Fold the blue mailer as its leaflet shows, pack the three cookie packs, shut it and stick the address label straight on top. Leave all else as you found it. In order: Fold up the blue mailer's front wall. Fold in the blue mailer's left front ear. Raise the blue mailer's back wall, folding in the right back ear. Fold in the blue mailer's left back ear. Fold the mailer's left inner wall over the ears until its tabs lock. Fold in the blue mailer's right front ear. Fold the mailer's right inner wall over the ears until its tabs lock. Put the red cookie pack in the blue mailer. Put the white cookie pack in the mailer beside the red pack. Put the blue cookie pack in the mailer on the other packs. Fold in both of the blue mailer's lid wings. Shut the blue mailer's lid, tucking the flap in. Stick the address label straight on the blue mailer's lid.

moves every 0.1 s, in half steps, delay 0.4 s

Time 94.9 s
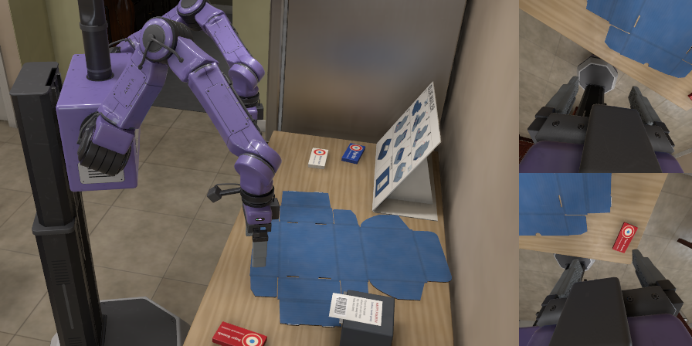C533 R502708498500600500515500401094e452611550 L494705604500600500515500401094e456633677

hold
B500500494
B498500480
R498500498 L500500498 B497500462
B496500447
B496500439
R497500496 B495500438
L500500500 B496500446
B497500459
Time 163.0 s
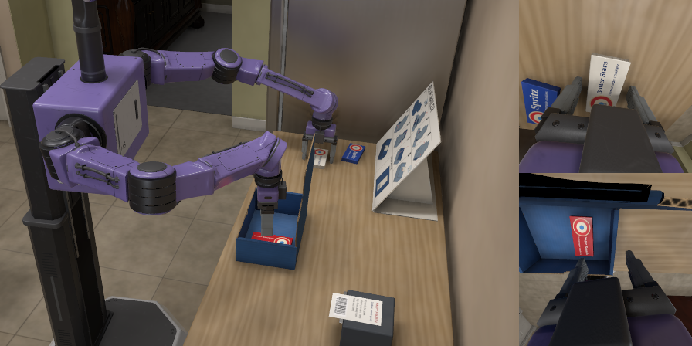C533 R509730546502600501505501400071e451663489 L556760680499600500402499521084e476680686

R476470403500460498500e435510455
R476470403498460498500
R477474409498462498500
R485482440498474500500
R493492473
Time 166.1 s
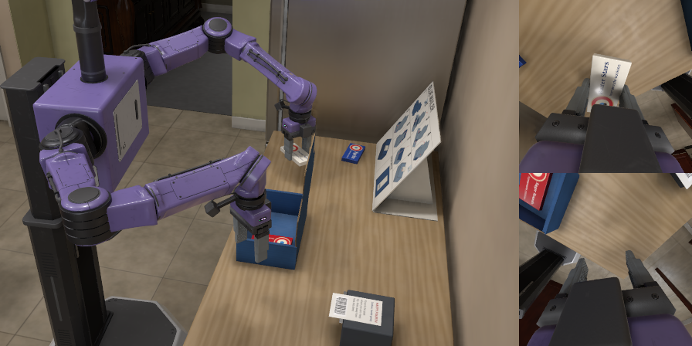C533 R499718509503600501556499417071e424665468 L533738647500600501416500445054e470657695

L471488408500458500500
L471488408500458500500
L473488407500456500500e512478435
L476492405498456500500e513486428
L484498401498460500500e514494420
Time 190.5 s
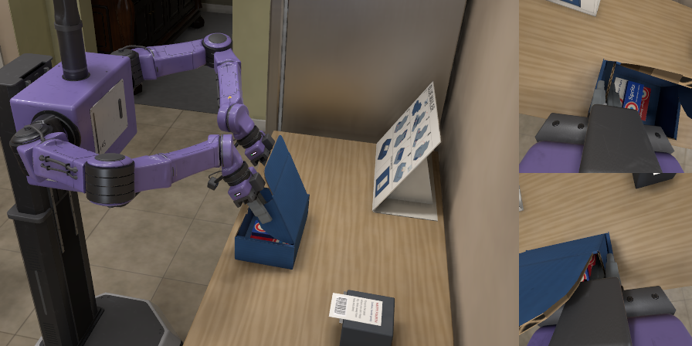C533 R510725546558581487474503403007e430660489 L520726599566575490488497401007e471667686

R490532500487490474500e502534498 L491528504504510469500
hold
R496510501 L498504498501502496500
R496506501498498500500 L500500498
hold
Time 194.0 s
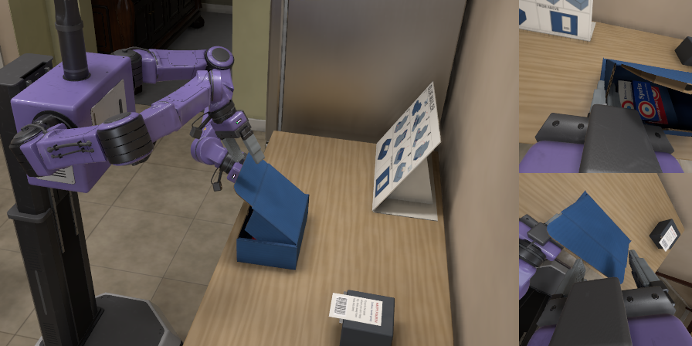C533 R498697573548587489557459429082e436644504 L516736601589543482479502402007e470678687

R511534492500498500500
R498538498
R486538503
R486540503e505520495
R490530502
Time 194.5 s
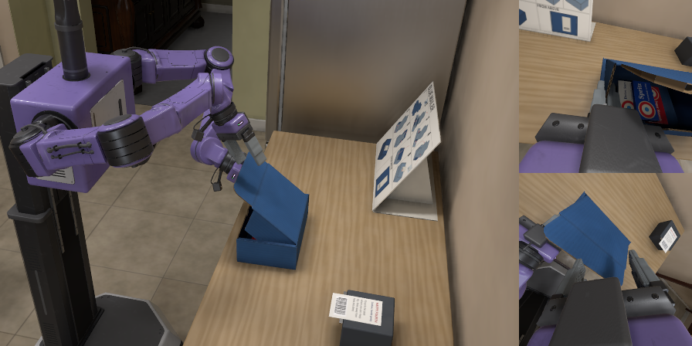C533 R500699573549587489557459429082e436646503 L515736601589542482479502402007e470679687

hold
hold
hold
L490498502500500500540
R502504500 L478498504500500500540
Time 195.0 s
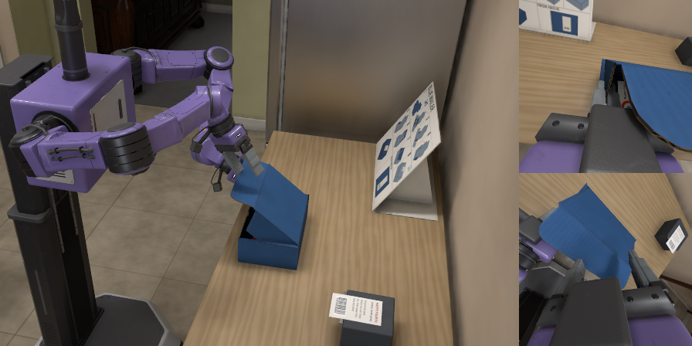C533 R498707573549587490558459429081e437649502 L516736601589542482479502402007e470679687

L445496510500500500540
L423498522500500500539
L439496558
L480492591
L523480602499502504500
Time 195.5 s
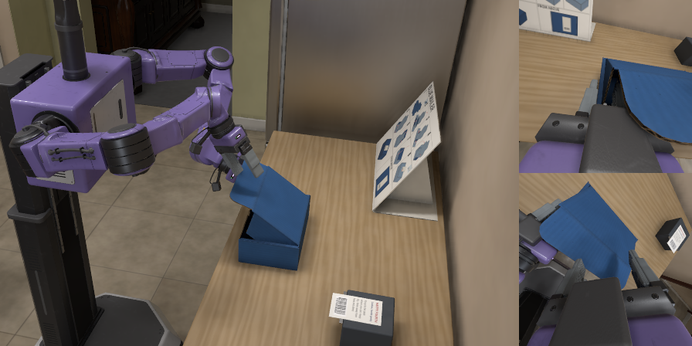C533 R498708573549587490558459429082e437650502 L514736601589542482479502402044e470679688

L547468589500504510500
L561456554500508520500
L566452518498514531500
L570448483494518536500
L572450460495518538500
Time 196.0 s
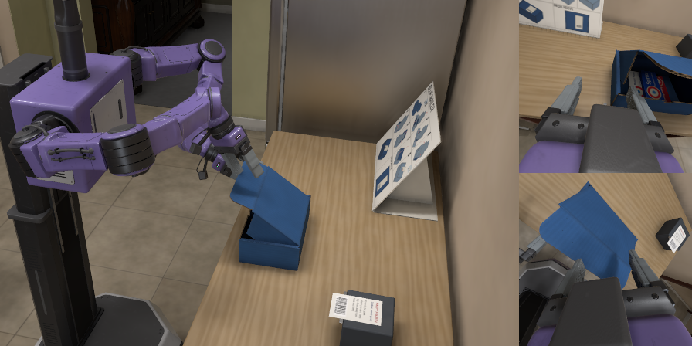C533 R498708573549587490558459429082e437650502 L505734615588543481478502402083e461676702

L564462439495520538500
L554476427495520540500e548456438
L541494415495520540500
L536506408495518538500
L531516405495518538500
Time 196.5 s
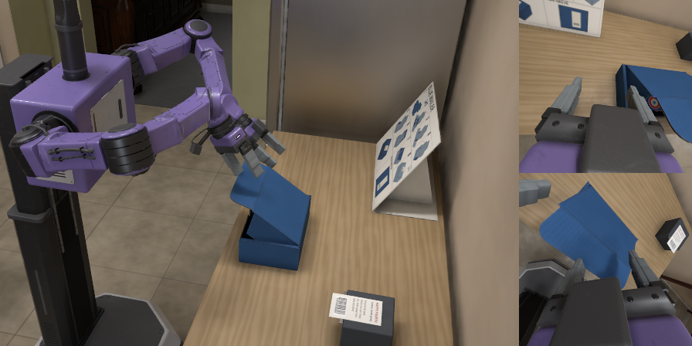C533 R498708573549587490558459429082e437650502 L521723619574561471468493405083e453664710

L529518403497520537500e554514405
L527524404497520537500e549536403
L523532406495520538500e546554398
L518542409495520540500e539564389
L515550414495518538500
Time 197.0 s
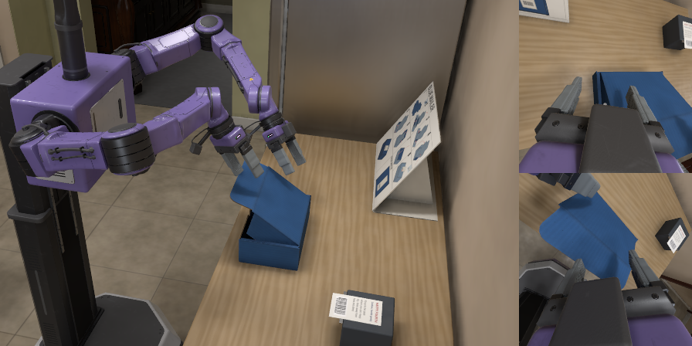C533 R498708573549587490558459429082e437650502 L531721599546579459459478412083e466656692

L510550423496516533500
L508546433497514529500
L506542446498514525500
L498544466499510516500
L491542485
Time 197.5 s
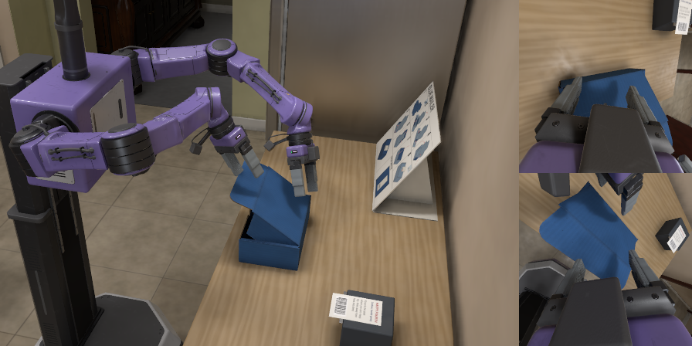C533 R498708573549587490558459429082e437650502 L537728577513586451455461420083e476667666

R502508500500498500500 L486530501
R500514502500494498500 L483516507
R498520502494492491500
R500524502489488482500
R507534503484484479500 L494504499
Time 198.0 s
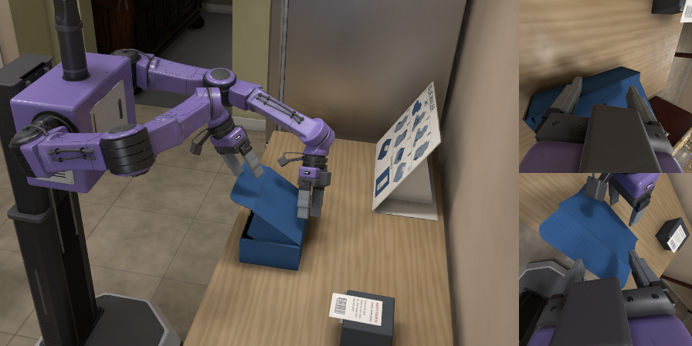C533 R498708572549587490558459429082e437650502 L538737566493586449455451425083e475678643

R513542504482482479500e514526510
R525550504485484484500
R531550500489488494500
R534546498494492503500
R531544494499498508500
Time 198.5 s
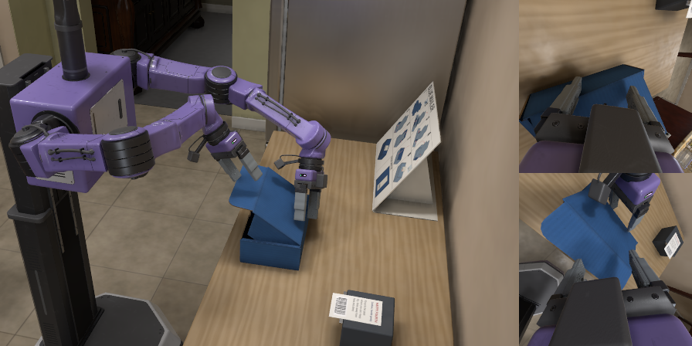C533 R497712574556582490560451437083e438651502 L536739567494586449454452425085e475678647

R529546491507508515500
R522548488513516518500e509536504
R516542489516520519500
R510534488516522519500
R506526491514518520500
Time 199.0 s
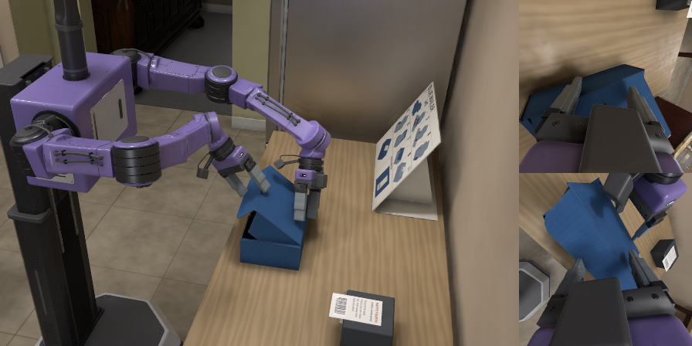C533 R503723574559580489565446446082e441658504 L536739567494586449454452425084e475678647

R501522494510512519500
R496520499507506517500
R494516501505504515500
R496512501504502511500
hold
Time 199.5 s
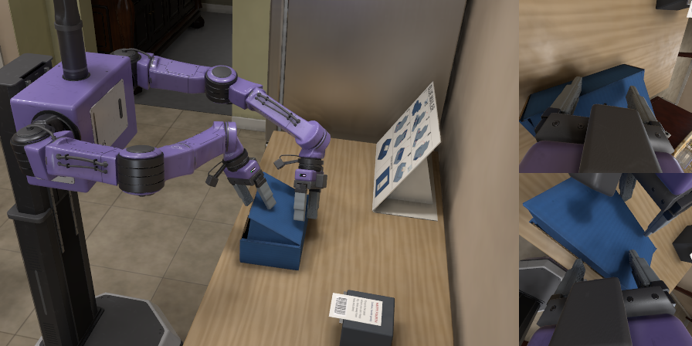C533 R506732572544590492564463432084e442663505 L536739567494586449454452425084e475678647

hold
hold
R487500508502494510512 L500498498
R474502515501490518500 L502496498
R474512515502490520500e506514509 L504494497
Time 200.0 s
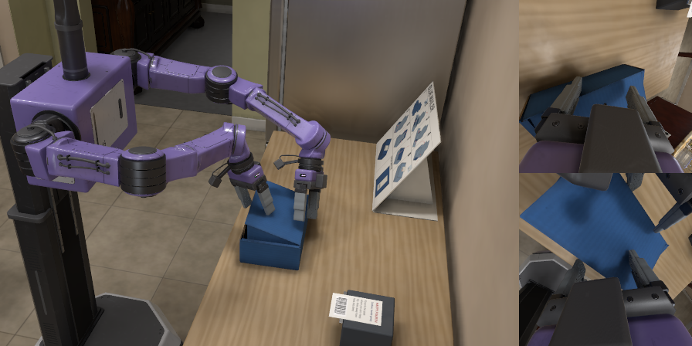C533 R505735571534594493565472430082e443665506 L536739567494586449455452425084e475678647

R479526510501496516500 L502492500
R487538505 L502470500
R492540503 L503448504502500498500
R496538503 L497450515506508491500
R496534501 L487470529512518486500e505472538
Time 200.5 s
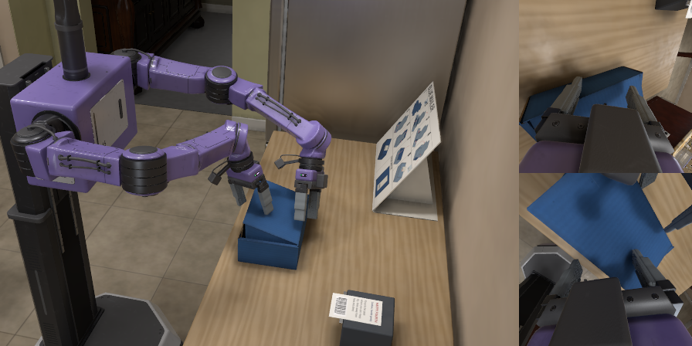C533 R502735573526596495570477433094e443665507 L536738566493586449455452425083e475678646

R498522500 L482484536517524481500e504474542
R498508500 L483486538518526478500e502474542
R498486500502500500500 L485488537518526478500
R498460500501500496500e494484489 L485488537518524478500
R500438500500500490500e492470487 L483488538518524478500
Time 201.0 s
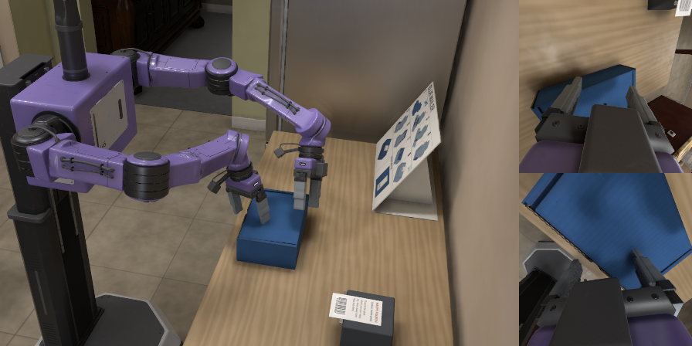C533 R500743574523597495571480433094e444669508 L535730569495588452449457426083e476672650

R498434498500502488500e489468484 L481484538516524479500
R495450485506512487500e483472473 L483484538517526481500
R492470467510524486500e476482460 L485484537519526480500
R492480457514532487500e471488452 L484488535518524478500
R491482453516534487500e469490453 L483488532516522479500
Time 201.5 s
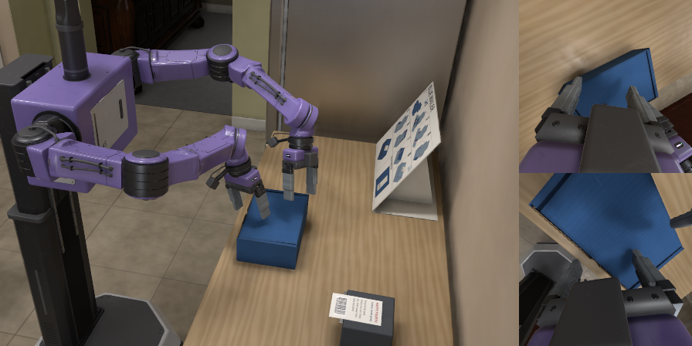C533 R500738574527596495571477433094e443666507 L532727578504594466428479434083e476665660

R491482453516534487500e467492453 L488490523512516486500
R490482455514534487500e465492454
R492482455514534487500
R492482455514534487500
R491482453516534487500
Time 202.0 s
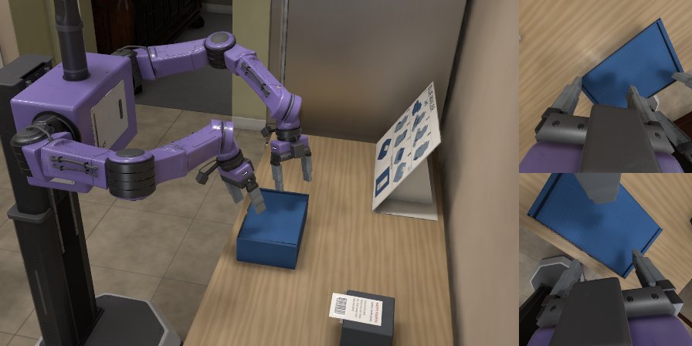C533 R498729567537593496554475420094e438661498 L528724586516596477414502448083e474659669

R489482453516534487500
R489482453514534487500
R492482455514534487500e463504466
R493480452514534487500
R491482453516534487500
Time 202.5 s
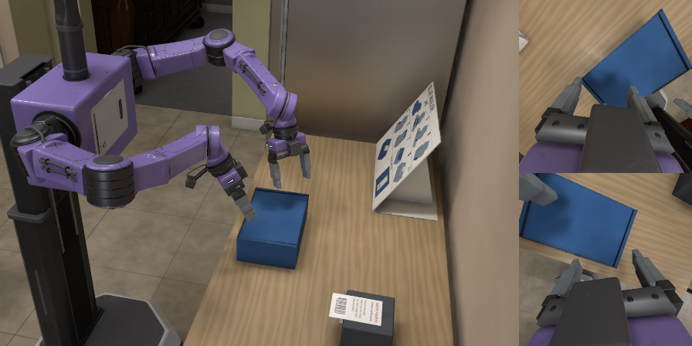C533 R496725556546589496526482405094e429659487 L527723588517596479413505451083e474658670

R491480453514534485500
R490482455514532487500
R493488471509522492500
hold
hold
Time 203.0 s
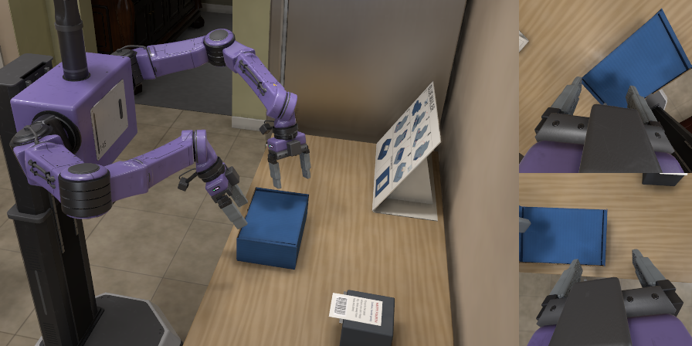C533 R494720544554584493497493400094e419660479 L527723588517596479413505451083e474658670

hold
hold
hold
R499504504504498501500
R499510516509496504500
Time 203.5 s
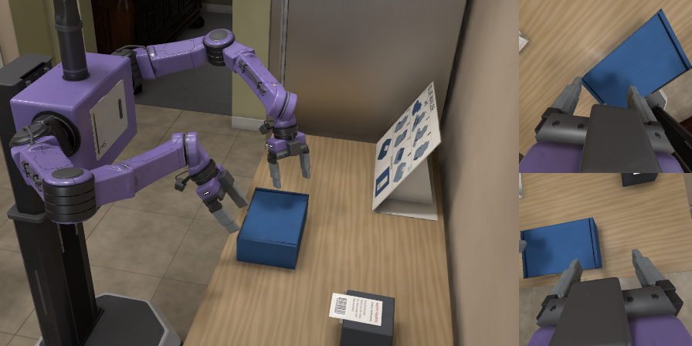C533 R492718538558581490482500402094e414659476 L527723588517596479413505451083e474658670

R499518529516492507500
R498522543522490510500
R498526555531486513500
R500524567537484514500
R502518577545484512500
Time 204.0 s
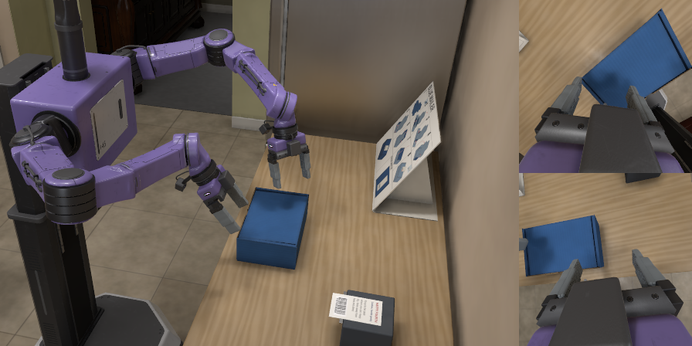C533 R492719540556582493483503401094e414660476 L527723588517596479413505451083e474658670

R506508586552484509500
R513496593560484505500
R523482591565486500500
R538466583570492493500
R551452570573500487500e504538501
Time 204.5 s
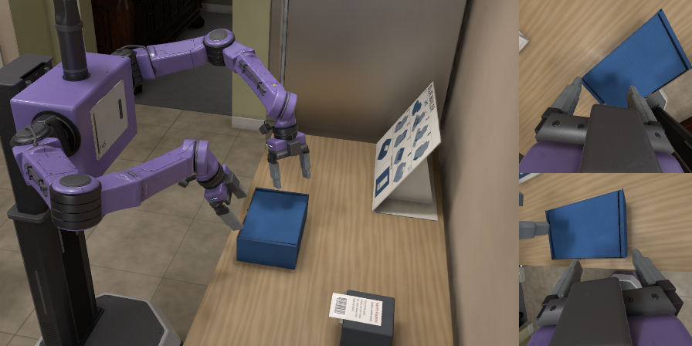C533 R493725555547585523493530405094e417664476 L527723588517596479413505451083e474658670

R568438549576510480500e502538502
R582430524573520476500e503542504
R596428490570530473500e501548504
R604434456566542470500e501546506
R609446421559554469500e499546506
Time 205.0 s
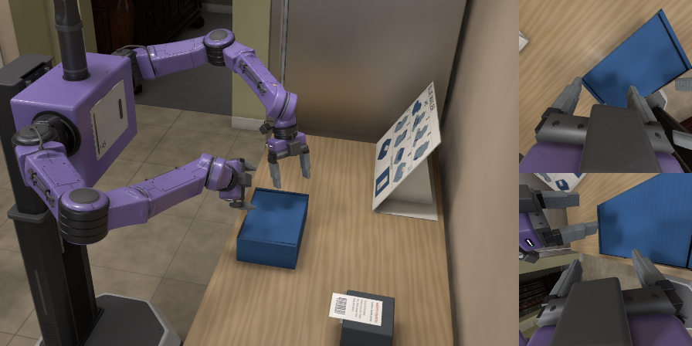C533 R501718575547558567501575434094e419672477 L527723588517596479413505451083e474658670

R606462389550564473500e497546507
R597484362542570476500e497542507
R583506342535576481500e495542507
R565526332528578489500e496542509
R546544329522578496500e493540507
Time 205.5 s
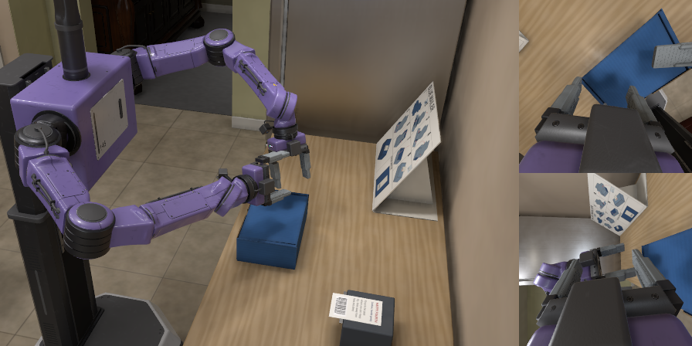C533 R524703567576507565509597479094e419682479 L527723588517596479413505451083e474658670

R524558333516576501500e493536507
R506566342513572506500e493534507
R492568357510566510500e493530507
R481568377506558513500e493526507
R475562399506548513500e495522507
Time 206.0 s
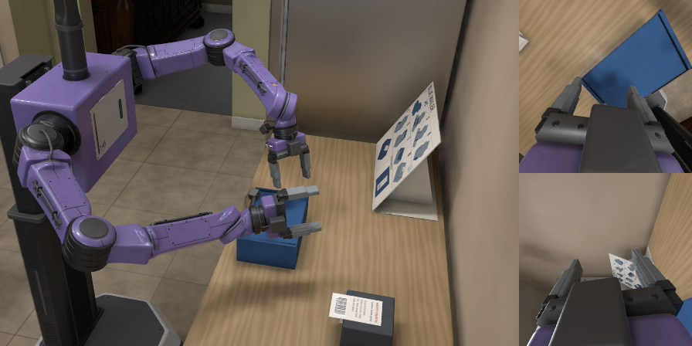C533 R540707530599487510513599496094e418692480 L527723588517596479413505451083e474658670

R475554419504538511500
R479540441504530509500
R485528462501520506500
hold
R497504494
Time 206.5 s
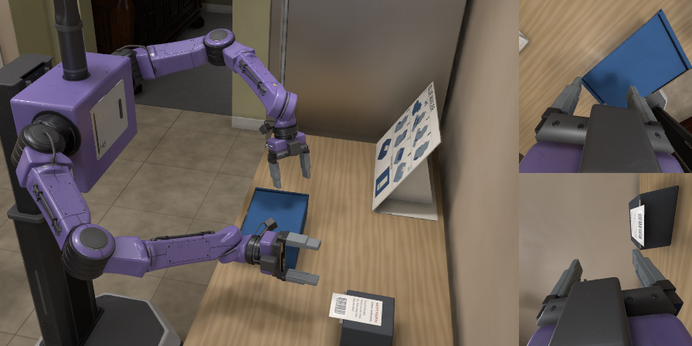C533 R537722500593496464504600499094e416698481 L527723588517596479413505451083e474658670

hold
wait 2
R508534501500502500460
R520566498502502502460
R534576496500502502460e528536544
R543558490500500500474
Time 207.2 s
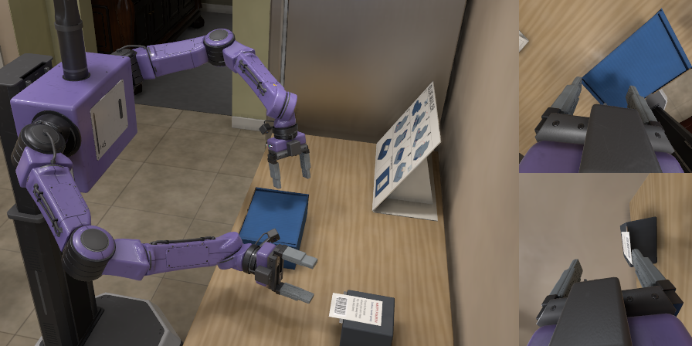C533 R535727493589500454500600500094e416700482 L527723588517596479413505451083e474658670

R547536489
R547518489
R537504493
R528500495
hold
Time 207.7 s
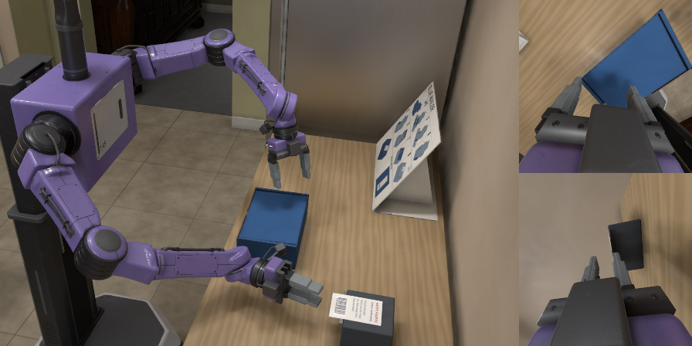C533 R541739492588500452500600500028e421705489 L527723588517596479413505451083e474658670

hold
R500500500
hold
hold
R500500500500500500472 L500500500500500500460
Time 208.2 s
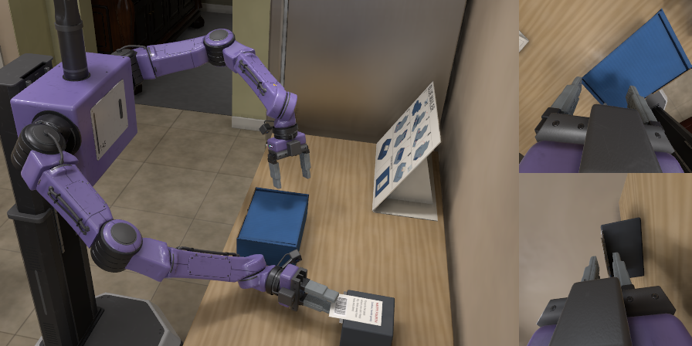C533 R549741490588500453500600500028e427706496 L527723588517596479413505451083e474658670

L500500500500500500460
L500500500500500500460
L500500500500500500460
L500500500500500500460
hold
hold
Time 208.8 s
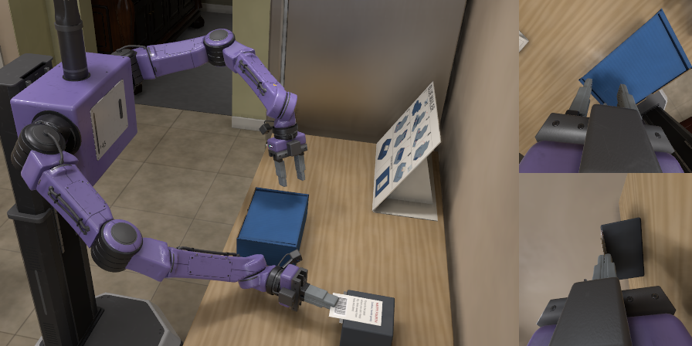C533 R549741490588500453500600500000e427706496 L527723588517596479413505451043e474658670

hold
R492496503
R481492506
R463474509
R451448509
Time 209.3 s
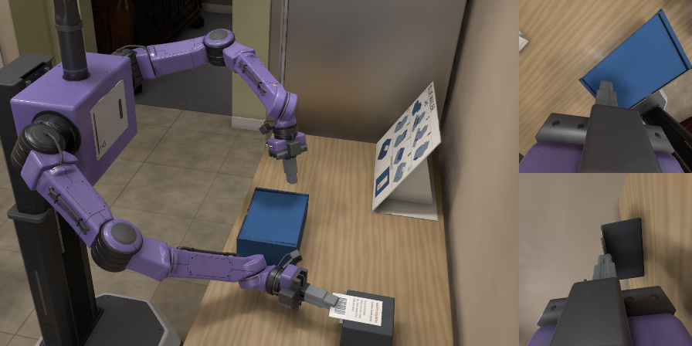C533 R549741490588500453500600500000e427706496 L527723588517596479413505451000e474658670

R450426515500500502500e457474445
R454418527
R454432549500500502500
R448460581500498502500
R442486602501498504500
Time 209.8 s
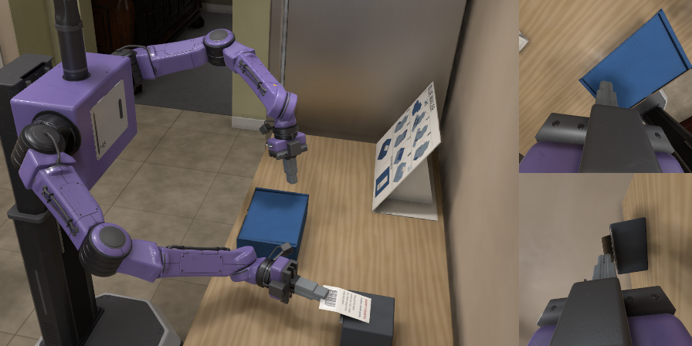C533 R542735492588500453500600500000e423704489 L527723588517596479413505451000e474658670

R439496611501500504500e506516513
R439500613501500504500
R439500613
R439500613500500502500
R438500615501500504500e528526542
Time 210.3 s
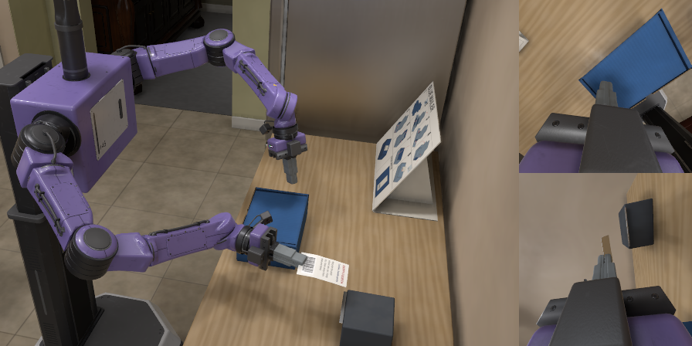C533 R529724508589503454497600501000e417700483 L527723588517596479413505451000e474658670

R438502615e529530548
R438500615501500504500e531532555
R439500613501498504500e532530563
R439502613e531532570
R458514614501500504500e532534584
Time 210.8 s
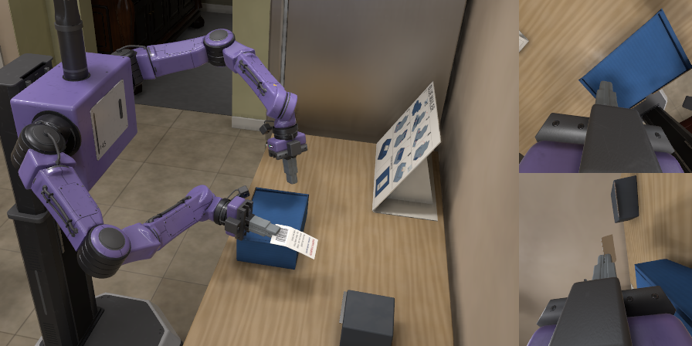C533 R514725535589507454493600502000e422704489 L527723588517596479413505451000e474658670

R488532614501500504500e532534598
R509544592502500510500
R509538551503498518500
R503526516504498520500
R500510500505498513500
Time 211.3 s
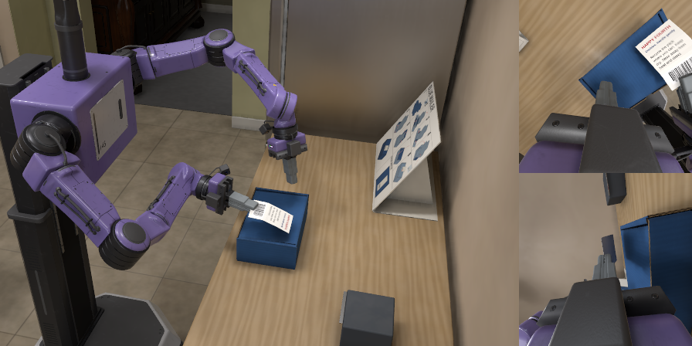C533 R502726562589510455490600502000e429712504 L527723588517596479413505451000e474658670

hold
R500500500
hold
R500502500500500502500 L499502496500502500500
R500506498501500508500 L497508470506512497500
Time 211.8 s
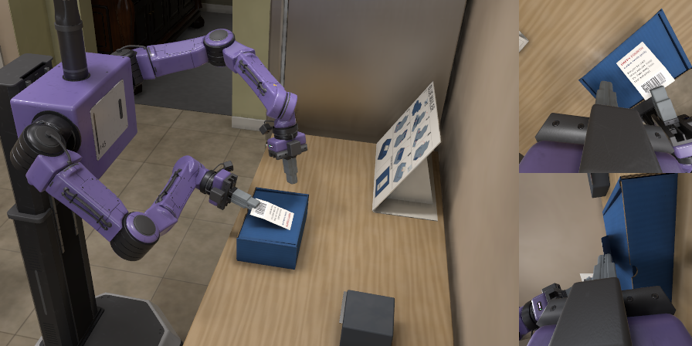C533 R504733571588520456480598504000e432715515 L527723587517596479413505451000e474658670

R500512498503500518500 L495516440509524494500
R500516498505500526500 L496522421513532492500
R500518498505500530500 L495524418512534490500e506520420
R500518500506500531500 L495524420512534490500e501526418
R500516502506500531500 L494526426512532490500
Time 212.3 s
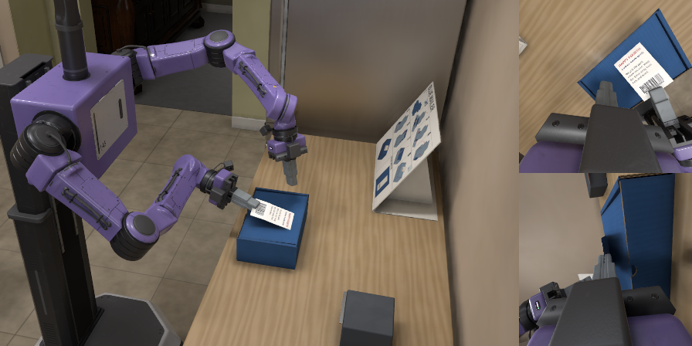C533 R504734571587524456476597505000e432715515 L527724585517597480411507456000e474658668

R500510502 L496546448507522493500
R500504500502500510500 L498566476
L501564496
L500546502500500500500
L500522502
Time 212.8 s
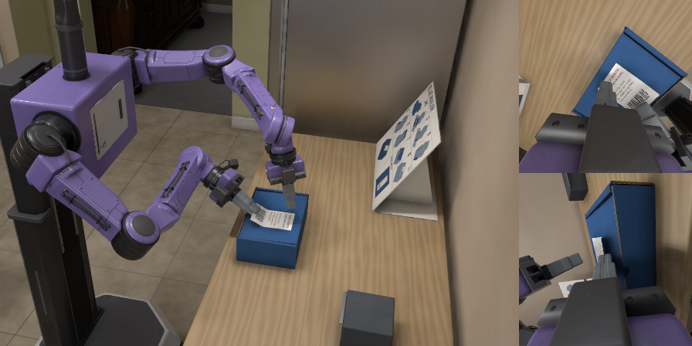C533 R504738571578545458454588510000e433714515 L526730566519597485403517482000e475663648

hold
hold
L498508500
L492496501
L480486504e503492516
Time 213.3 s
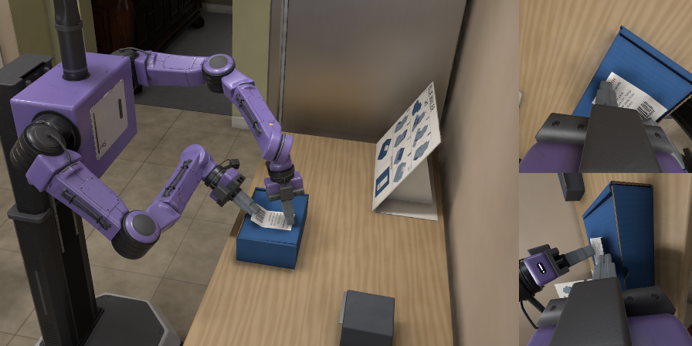C533 R504738571577547458452587510000e433714515 L526740564520597485403518484000e475668644

L459488510e504486532
L447496512
L459512510
L480520504
R500500500502500500500 L494518501
hold
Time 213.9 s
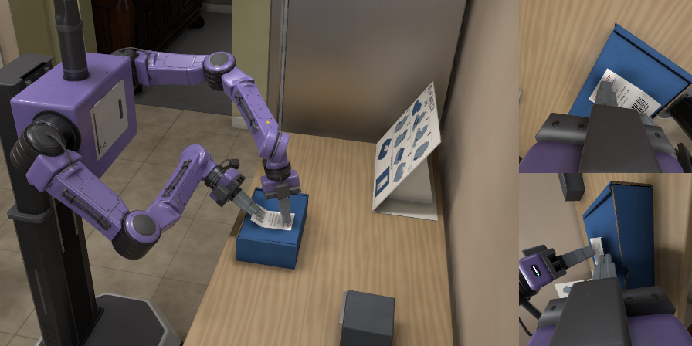C533 R504738571577547458452587510000e433714515 L522739565520597486403518484000e475666647

hold
R500500500500500500513
hold
hold
hold
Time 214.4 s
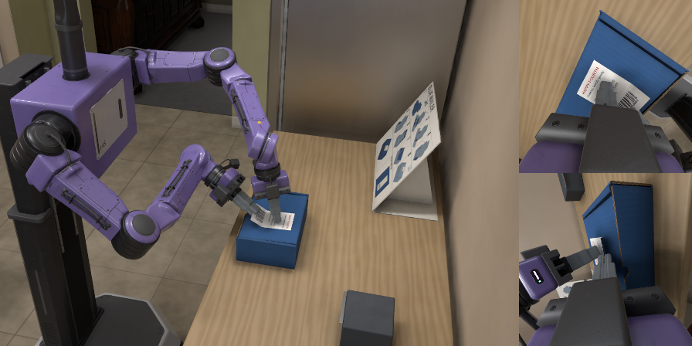C533 R504738571577547458452587510000e433714515 L517740566520597485403518484000e476665649

R498502500
R490498502
R478490504e499500496
R457476508
R442462505500500500500
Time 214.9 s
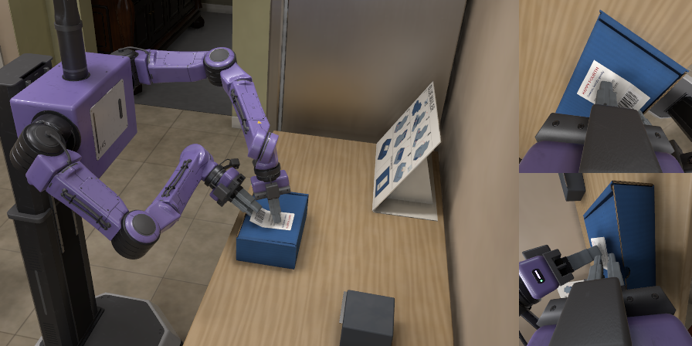C533 R504738571578547458452587510012e433714515 L517740566520597486403518484000e475665649

R450458473 L490496502
R469462432e481476432 L478484504
R487466405e462486415 L456486506
R491466398e450490414 L445496508
R499470396e442492417 L455514508
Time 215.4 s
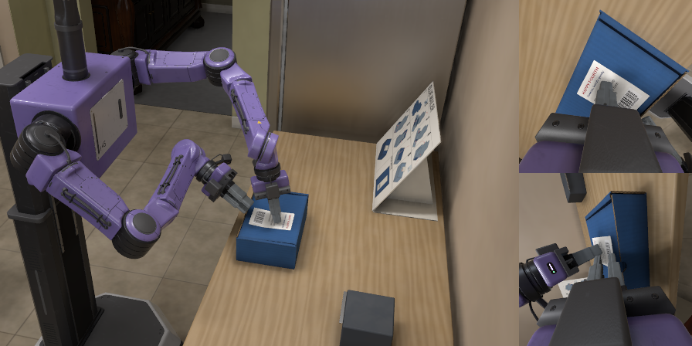C533 R497734572578547458452587510013e434712514 L517740566520597485403518484000e475665649

R507476397 L481522506
R515480395 L496520503
R515480395
R515480394e428484438
R514482402 L502504500
